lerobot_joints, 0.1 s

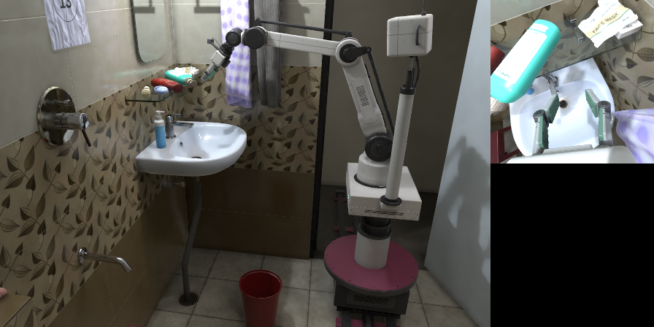R joints 3 23 83 -6 52 11, 862 -68 1171, 61 -12 -78, -20 -98 -1, 54. Torso joints 126. Base. Camera 296 1839 1567, 18 -90 -40, -98 -19 -1
{"j1.pos": 3.1, "j2.pos": 22.7, "j3.pos": 82.7, "j4.pos": -6.5, "j5.pos": 52.2, "j6.pos": 11.0, "grip.pos": 43, "t1.pos": 126.3, "forward.pos": 0.0, "left.pos": 0.0, "turn_left.pos": 0.0}

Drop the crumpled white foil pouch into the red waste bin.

{"j1.pos": 5.4, "j2.pos": 29.8, "j3.pos": 75.8, "j4.pos": -8.1, "j5.pos": 48.3, "j6.pos": 11.9, "grip.pos": 43, "t1.pos": 126.3, "forward.pos": 0.0, "left.pos": 0.0, "turn_left.pos": 0.0}
